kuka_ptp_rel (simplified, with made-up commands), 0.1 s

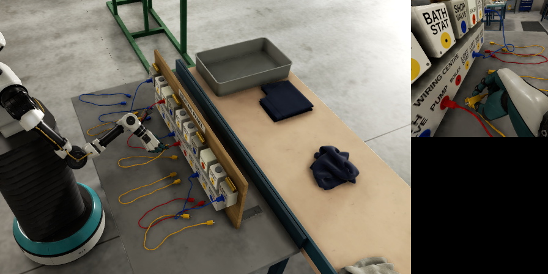R joints 17 28 91 -19 -83 117, 510 -531 89, 61 -19 -77, -29 -96 0, 0, tips 9 36 123, 24 56 125, 7 45 63, -10 43 56, -22 42 51. Torso joints 369. Base. Camera -224 -1583 1506, 48 50 -72, 75 -66 4

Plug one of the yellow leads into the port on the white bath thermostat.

PTP_REL {A1 -1.18, A2 1.56, A3 -2.56, A4 1.16, A5 3.64, A6 1.27}
